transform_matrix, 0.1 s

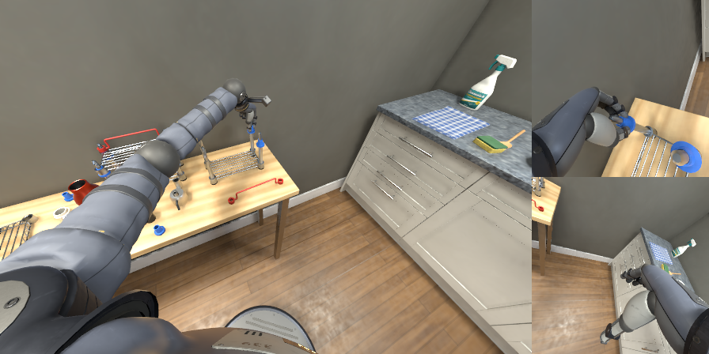R 330 -450 321, 0 0 -100, 99 14 0, 96, tips 15 -12 123, 21 106 124, 4 106 125, -13 107 122, -28 104 102. L 772 243 156, 2 4 -100, -100 0 -2, 12, tips 16 -33 124, 24 -61 125, 6 -60 126, -10 -43 56, -22 -42 51. Camera 127 18 576, 66 16 -74, 24 -97 0
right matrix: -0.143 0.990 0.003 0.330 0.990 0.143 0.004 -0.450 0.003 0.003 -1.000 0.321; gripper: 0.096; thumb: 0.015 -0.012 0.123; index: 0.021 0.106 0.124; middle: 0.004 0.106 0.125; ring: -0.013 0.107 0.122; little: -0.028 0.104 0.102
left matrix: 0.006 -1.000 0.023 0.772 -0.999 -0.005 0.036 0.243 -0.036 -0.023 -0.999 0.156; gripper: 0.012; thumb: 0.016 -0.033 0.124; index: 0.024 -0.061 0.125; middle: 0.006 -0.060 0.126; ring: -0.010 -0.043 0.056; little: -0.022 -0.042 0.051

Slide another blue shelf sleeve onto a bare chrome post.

left matrix: 0.005 -1.000 0.023 0.772 -0.999 -0.004 0.036 0.243 -0.036 -0.023 -0.999 0.151; gripper: 0.000; thumb: 0.016 -0.037 0.123; index: 0.024 -0.059 0.124; middle: 0.006 -0.058 0.125; ring: -0.010 -0.044 0.055; little: -0.021 -0.042 0.051
